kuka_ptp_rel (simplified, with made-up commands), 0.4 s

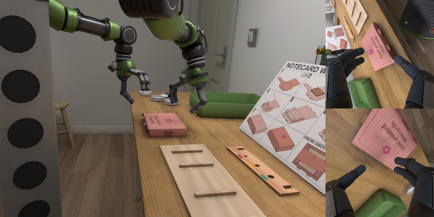R joints -30 -2 85 -21 -88 -76, 393 -34 91, -10 31 -95, -28 90 32, 61, tips 0 -40 137, 12 39 139, -12 39 139. L joints -1 -23 103 5 -85 -77, 297 113 113, 7 -69 -72, -22 70 -68, 68, tips 0 43 142, 12 -42 143, -12 -42 143. Torso joints 816. Base. Camera -198 -629 307, 62 74 -26, 78 -63 5

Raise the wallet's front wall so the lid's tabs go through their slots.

R: PTP_REL {A1 2.81, A2 -1.93, A3 6.73, A4 0.66, A5 -3.53, A6 -4.30}
R: GRIP(65.8)
R: SET_thumb({thumb_x 0.0, thumb_y -2.0, thumb_z 3.7})
R: SET_index({index_x 0.0, index_y 1.9, index_z 3.2})
R: SET_middle({middle_x 0.0, middle_y 2.2, middle_z 3.3})
L: PTP_REL {A1 4.69, A2 -1.09, A3 5.11, A4 -0.47, A5 -4.36, A6 -4.35}
L: GRIP(72.8)
L: SET_thumb({thumb_x 0.0, thumb_y 3.0, thumb_z 2.6})
L: SET_index({index_x 0.0, index_y -2.4, index_z 2.7})
L: SET_middle({middle_x 0.0, middle_y -1.6, middle_z 2.7})
